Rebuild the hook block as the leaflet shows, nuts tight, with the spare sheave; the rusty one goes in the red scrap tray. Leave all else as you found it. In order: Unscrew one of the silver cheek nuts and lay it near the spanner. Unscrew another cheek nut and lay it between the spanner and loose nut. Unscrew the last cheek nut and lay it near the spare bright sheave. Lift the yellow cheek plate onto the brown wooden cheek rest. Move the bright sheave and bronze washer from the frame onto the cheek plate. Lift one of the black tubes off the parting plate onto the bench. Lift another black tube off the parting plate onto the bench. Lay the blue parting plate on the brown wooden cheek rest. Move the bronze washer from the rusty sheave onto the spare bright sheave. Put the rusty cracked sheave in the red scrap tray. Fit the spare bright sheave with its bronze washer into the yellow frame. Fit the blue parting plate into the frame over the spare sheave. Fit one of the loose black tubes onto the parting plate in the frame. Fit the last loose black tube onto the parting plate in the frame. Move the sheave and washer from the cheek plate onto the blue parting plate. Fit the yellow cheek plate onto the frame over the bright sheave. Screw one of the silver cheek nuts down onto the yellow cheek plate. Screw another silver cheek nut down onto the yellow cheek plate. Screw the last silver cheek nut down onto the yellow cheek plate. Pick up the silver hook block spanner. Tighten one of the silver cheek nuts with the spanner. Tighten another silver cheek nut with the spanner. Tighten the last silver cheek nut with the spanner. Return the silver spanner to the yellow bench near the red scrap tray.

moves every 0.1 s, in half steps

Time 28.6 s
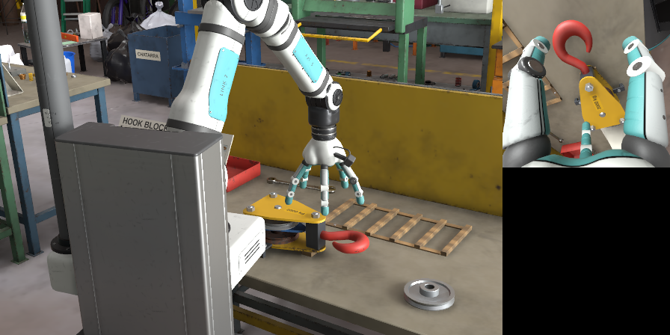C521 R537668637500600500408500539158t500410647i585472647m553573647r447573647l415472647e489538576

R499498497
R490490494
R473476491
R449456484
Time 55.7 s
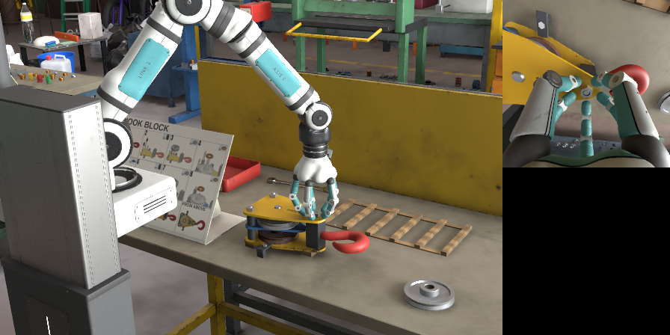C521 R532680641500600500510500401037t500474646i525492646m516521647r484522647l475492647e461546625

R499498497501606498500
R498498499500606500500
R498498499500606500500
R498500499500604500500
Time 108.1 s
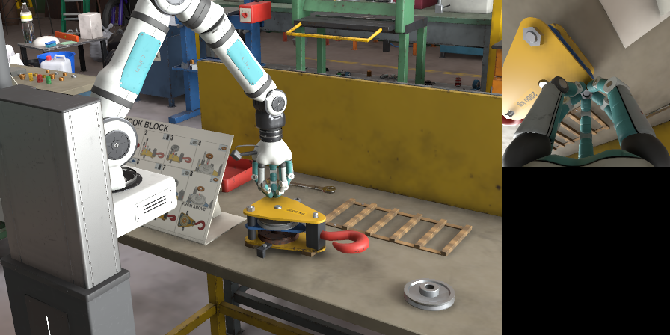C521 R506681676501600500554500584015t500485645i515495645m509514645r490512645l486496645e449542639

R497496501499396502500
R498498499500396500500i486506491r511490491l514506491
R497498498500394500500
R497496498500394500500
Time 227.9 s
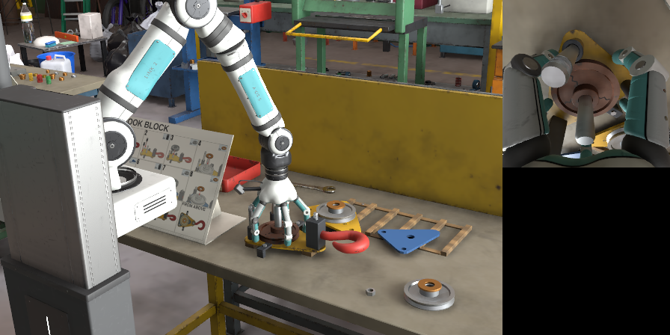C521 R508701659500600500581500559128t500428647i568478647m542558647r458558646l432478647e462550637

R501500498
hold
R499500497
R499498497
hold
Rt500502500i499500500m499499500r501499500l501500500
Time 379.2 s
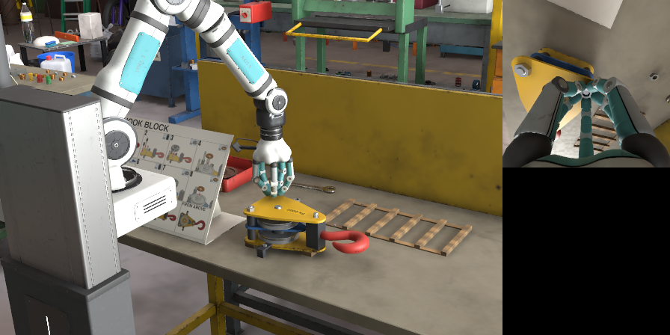C521 R506680676500600499596500526016t500485646i515495645m509513646r490513646l485495646e449542639

R499502497501606498500
R498502499501606498500i493503496
R498500499502606501500t500508496i492504496m492493495
R500500500502606501500i491504495m491492494r508488492l510505494
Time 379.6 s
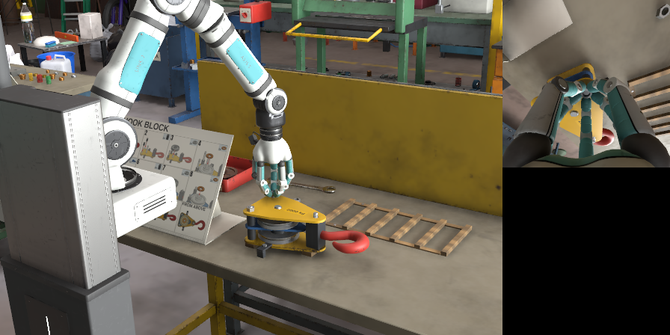C521 R506680676500600500587500450016t500485646i515496645m509513646r490513646l485495646e449542638

R501500498500606500500
R499500497500604500500
R498502499500604500500
R498502499500606500500i492503495m492492494
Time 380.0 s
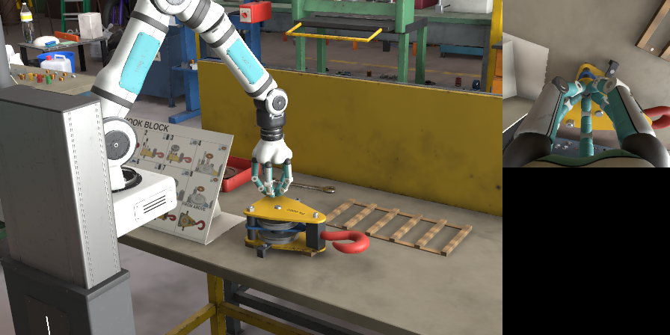C521 R506680676500600500526500404016t500485646i515496645m509513646r490513646l485495645e449542638

R498500499500606500500
R499500497500606500500t500507496i492503496m492493494r508489492l509504495
R499502497500606500500
R498500499500596500500
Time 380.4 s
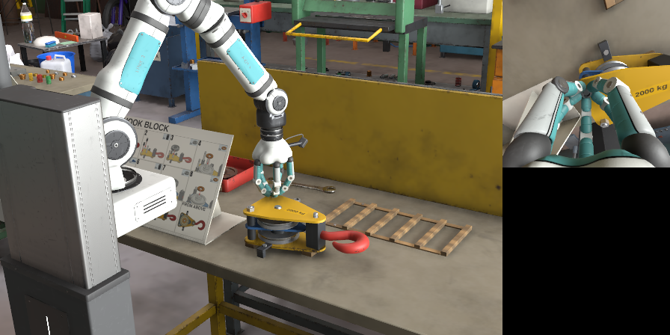C521 R506680676500600500450500413016t500485646i515496645m509513645r490513646l485495645e449542638

R498500499500558500500t500508496i491503495m491492494r508488492l510505494
Ri490504494m490491493r509486491l511505493
Rt500509495
Rl511505494
Rt500506497i493503496m493493495r506491494l508504496
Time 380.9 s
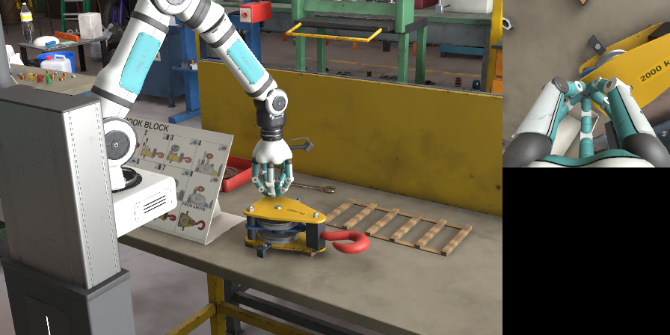C521 R506680676500600500430500429016t500485646i515496645m509513645r490513646l485495645e449542638

R498500499500498500500t500502499i498501499m498498499r502497499l502501499
R498498499500494500500t500499500i501500500m500501500r500501500l499500500
R498498499500488500500m500501500
R499498497500476500500t500499500i501500500m500501500r500500499
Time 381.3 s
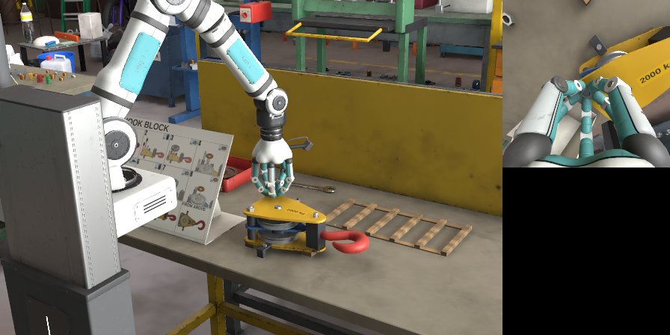C521 R506680677499600500435500424019t500484646i516496646m510515646r490515646l484495646e449542638

R499498497500442500500t500499500i501499500m500501500r499501500l499500500
R499498497500410500500t500497500i503498500m502502500r498503500l497499500
R498498499500396500500t500491500i507497500m505506500r495506500l492498500
R498498499501396498500t500489499i507497500l491497500
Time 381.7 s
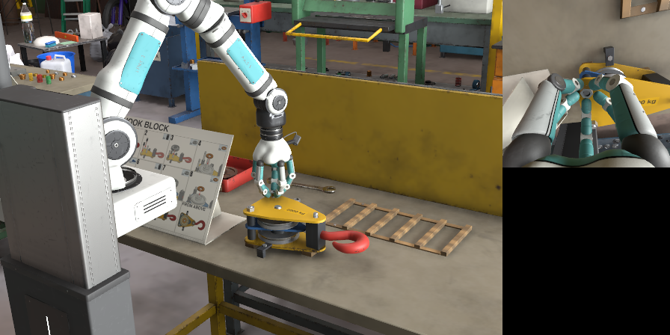C521 R506680677500600500494500400029t500478646i520494646m513518646r487518646l479493646e449542639

R499498497503396499500t500493501i506498501l494498501
R501498498502394501500t500498501
R501498498500394500500m501501501r499501501
R500500500500394500500t500501500
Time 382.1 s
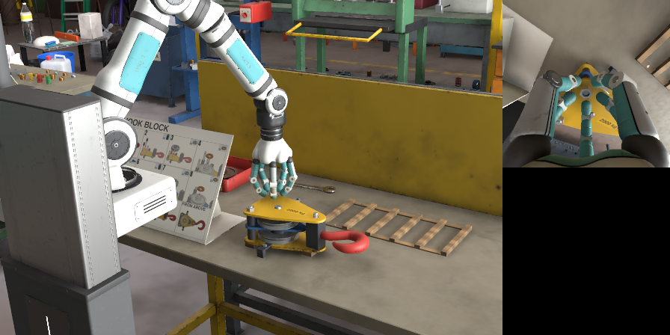C521 R506680676500600500566500425037t500473647i525492646m515521646r484521646l475492647e449542638

R498500499500394500500
R499498497500394500500
R499498497500396500500
R499498497500396500500
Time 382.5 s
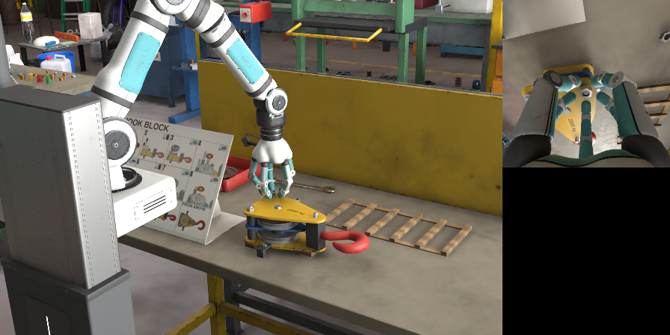C521 R506680676500600500600500493037t500474647i525492647m516521647r484522647l475492647e449542638

R498500499500394500500
R498500499500394500500
R499498497502394501500
R501498498502394501500
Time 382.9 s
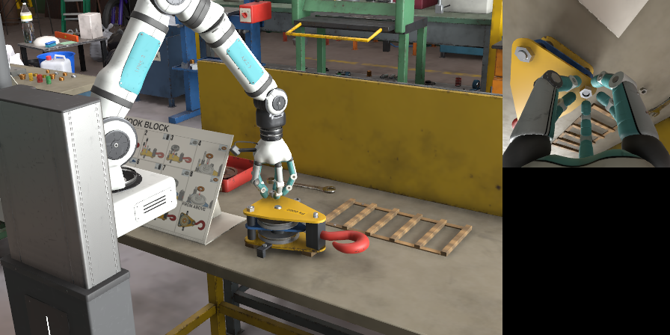C521 R506680676499600500575500566037t500474647i525492647m516521647r484521647l475492647e449542638

R501498498500396500500
R498500499500396500500
R498500499500394500500
R499498497500394500500
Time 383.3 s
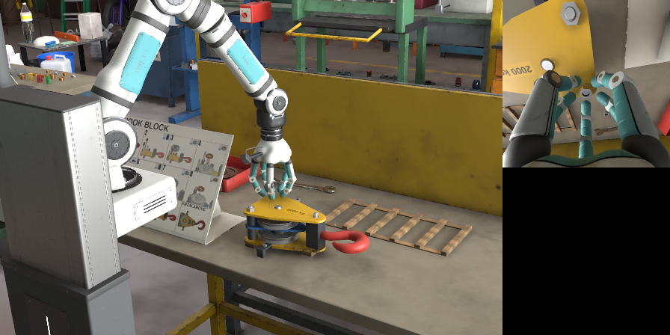C521 R506680676499600500506500600037t500474647i525492647m516521647r484521647l475492647e449542639

R499498497501394498500
R499498497501394498500
R498498499500394500500
R500498500500396500500
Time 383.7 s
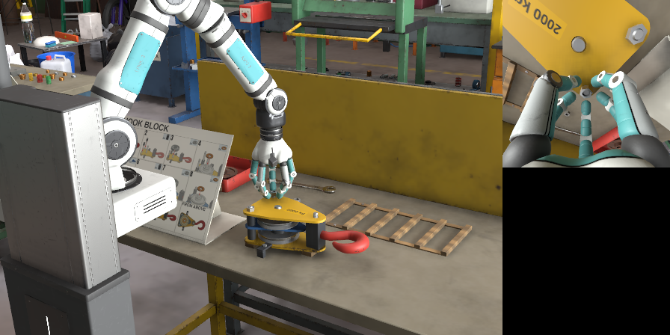C521 R506680676500600500434500575037t500474647i525492647m516521647r484521647l475492647e449542638

R500500500500396500500
R499500497500394500500
R499498497500394500500
R499498497500394500500
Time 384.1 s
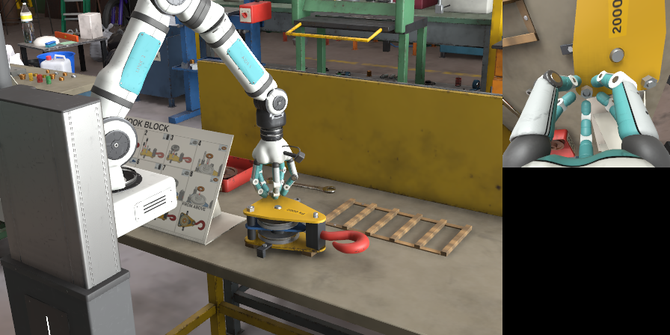C521 R506680676500600500400500506037t500474647i525492647m516521647r484521647l475492647e449542639

R498498499502396501500
R498498499502426501500
R499498497500468500500
hold
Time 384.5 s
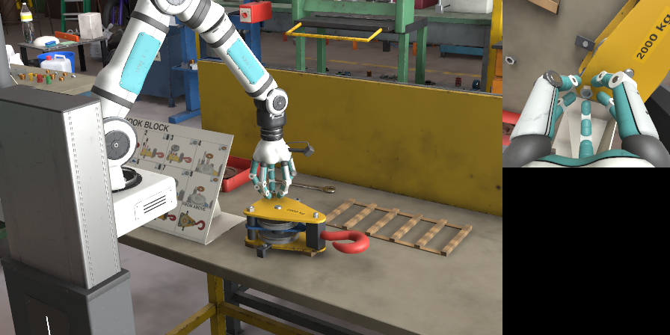C521 R506680676499600500407499463037t500474647i525492647m516521647r484521647l475492647e449542639

hold
R498500499501502498500t500501500i499500500m499499500r501499500l501500500
R499500497501506498500t500505500i496501500m497496500r503496500l504501500
R499500497500512500500t500505500i495501500r504496500l507502500
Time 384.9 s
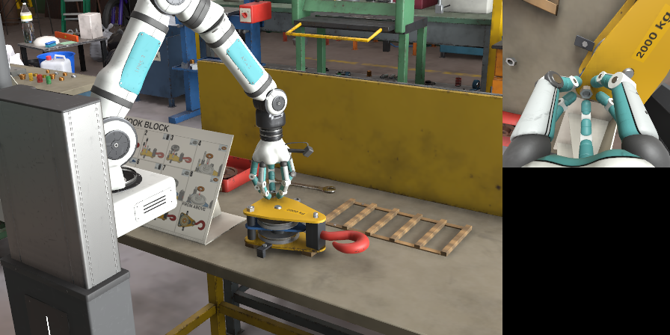C521 R506680676500600500406500466032t500476647i523493647m514519647r485520647l477492647e449542639

R501500498500522500500t500505500i495501500m497495500r504495500l505502500
R500500500500554500500t500505500i495502500m496495500r504495500l505502500
R498498499500586500500t500505500i495502500m496495500r503495500l505502500
R498498499500602500500t500502499i497501499m498497499r502497499l503501499
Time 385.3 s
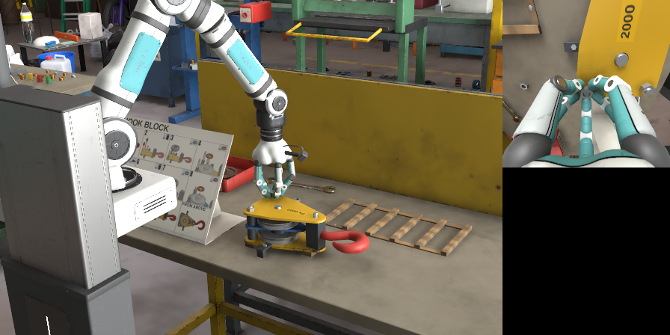C521 R506680676500600500401500512020t500482647i517494647m510514647r490515647l483494647e449542639

R499498497500606500500t500501500i499500500l501500500
R499498497500606500500t500502499i498501499m497497498r502497498l503501499
R501498498500606500500t500506498i493503497m494493496r505493496l508502497
R500500500500606500500t500510495i486505492m490488492r509488492l514504492
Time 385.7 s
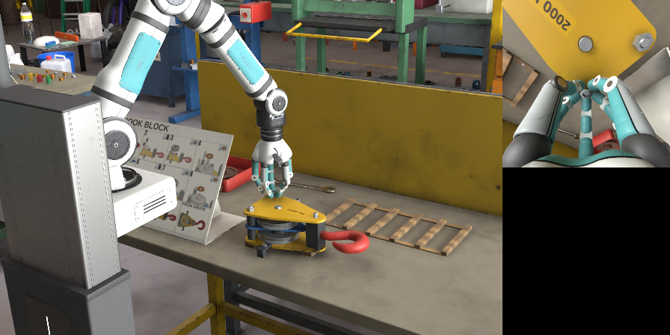C521 R506680676500600500439500579016t500484646i516494646m510513646r491513646l485495646e449542639

R498500499500604500500t500511494i484506491m490486491r509487491l515504491
R498498499500604500500t500510495i486505492m491488492r507489493l512504493
R499498497500606500500t500508495i488504493m493490493r506491494l510503494
R499498497500606500500t500508496i489504494m494491494r506492495l509503495
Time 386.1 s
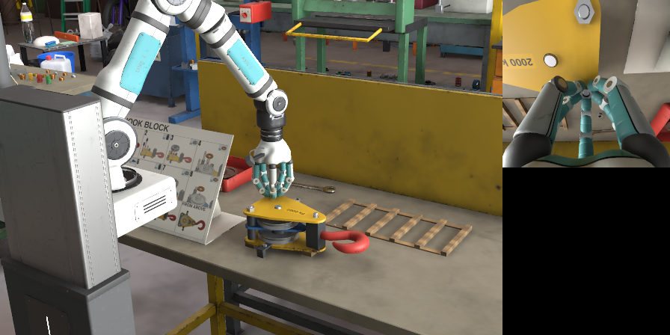C521 R506681676500600500513500599015t500484646i516494646m509512646r491512646l486495646e449542639

R498498499500606500500t500507496r506493495
R498498499500606500500t500508496m494490494
R498498499500606500500r506492495
R498498499500606500500
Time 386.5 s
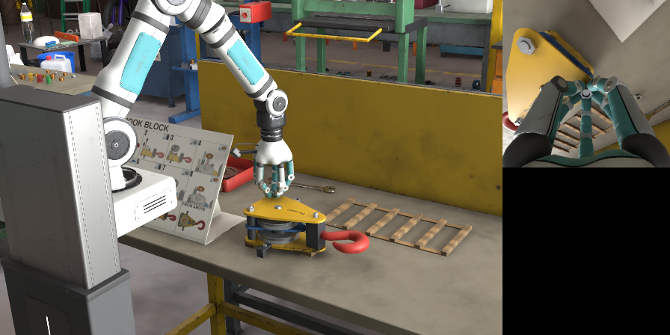C521 R506681676500600500579500561015t500484646i516494646m509512646r491512646l486495646e449542639

R498498499500606500500
R498498499500606500500
R498498499500604500500
R498498499500604500500
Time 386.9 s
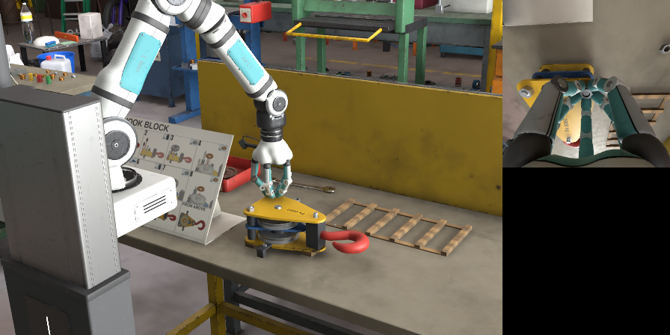C521 R506681676500600500599500488015t500484646i516494646m509512646r491512646l485496646e450542639

R498498499500606500500
R500498500500606500500m495490494r506492495l509502495
R500498500500606500500
R500498500500606500500
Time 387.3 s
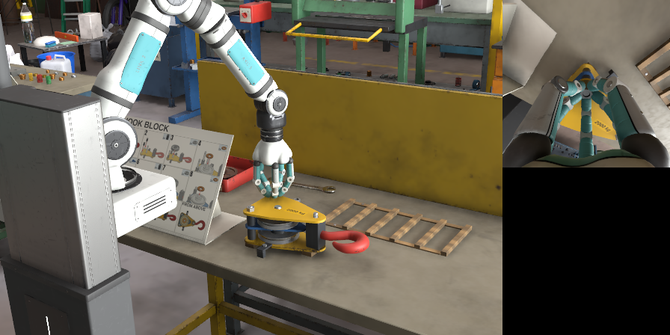C521 R506681676499600500561500421015t500484646i516494646m510512646r491512646l485496646e450542639

R500498500501606498500
R500498500501606498500
R500498500500606500500
R500498500500606500500
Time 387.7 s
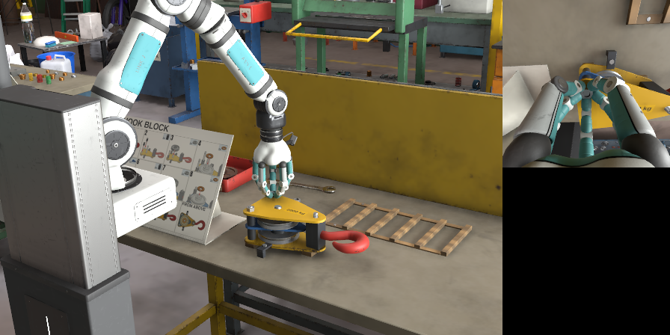C521 R506681676499600500487500401015t500484646i516494646m510513646r491512646l486496646e450542639

R500498500500604500500
R500498500500604500500
R501498498500578500500t500507496m495489494r505493495l508501495
R501498498500536500500
